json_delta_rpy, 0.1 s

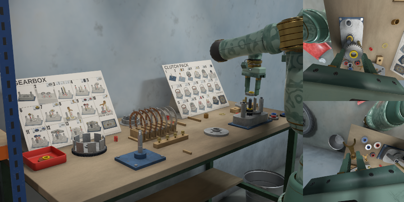R 347 -367 204, -1 0 -100, -47 88 0, 17. L 382 -65 157, 2 1 -100, 97 -23 1, 52. Base. Camera -477 1364 466, 72 -65 -22, -67 -74 0

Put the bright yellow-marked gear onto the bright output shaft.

{"right": {"grip": 0.00}, "left": {"grip": 0.38}}
